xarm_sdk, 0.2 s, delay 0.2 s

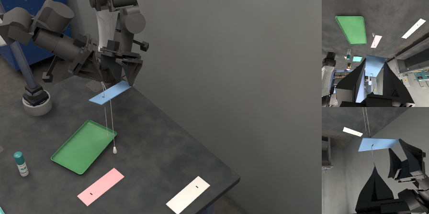R 354 21 332, 60 58 -55, -70 71 -2, 0. L 346 128 256, 25 -53 -81, 97 11 22, 49. Camera 993 -470 997, -46 55 -69, 74 67 4
right.set_servo_cartesian([354.0, 20.6, 331.8, -178.3, 56.6, -133.9])
right.set_gripper_position(0)
left.set_servo_cartesian([346.0, 127.7, 256.0, 164.5, 33.0, 88.1])
left.set_gripper_position(552)

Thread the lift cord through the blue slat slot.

right.set_servo_cartesian([354.0, 20.7, 332.0, -178.4, 56.6, -133.9])
left.set_servo_cartesian([344.7, 127.7, 281.9, 162.4, 33.9, 86.8])
left.set_gripper_position(439)
